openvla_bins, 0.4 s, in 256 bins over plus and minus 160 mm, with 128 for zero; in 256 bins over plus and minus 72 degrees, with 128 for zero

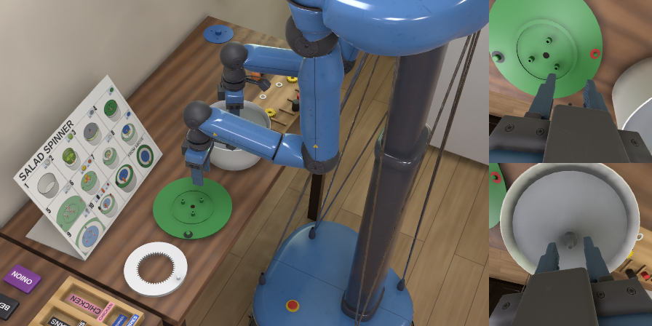R -30 -134 1905, -1 67 74, -6 -74 67, 40. L -119 31 1812, -1 67 74, 29 -71 64, 44. Base. Camera 1458, 0 -67 -74

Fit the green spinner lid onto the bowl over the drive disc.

160 90 149 127 129 135 108 128 128 128 128 128 128 119 128 128 128
